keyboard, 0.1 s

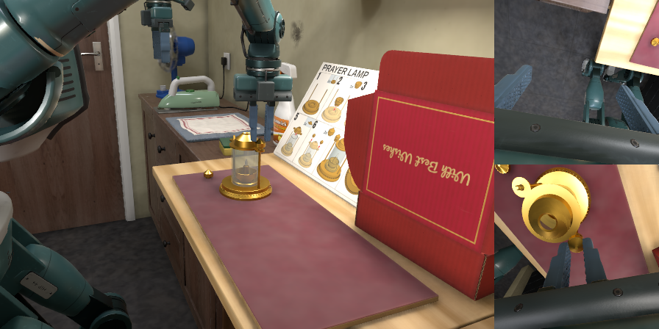R 32 214 789, -1 100 0, 99 1 12, 18. L -227 84 1092, 0 100 0, 37 0 -93, 110. Base. Camera 363, 1 33 94, 100 -2 0

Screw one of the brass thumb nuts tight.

R> q10 z11
